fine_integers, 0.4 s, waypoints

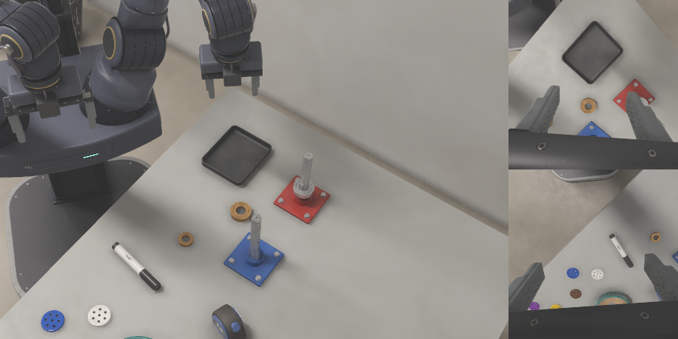R 376 23 1152, 0 0 -100, 0 100 0, 110. L 307 355 1082, -13 8 -99, 21 98 5, 72. Camera 1245 99 2159, -56 18 -81, 27 96 3
37641,2261,115172,-9,-31406,22,11000,30728,35518,108239,-3090,-29834,-1014,7200

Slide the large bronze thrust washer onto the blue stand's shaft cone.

37667,2281,115102,-8,-31409,10,11000,38228,34940,96935,-8358,-25964,-2914,7200
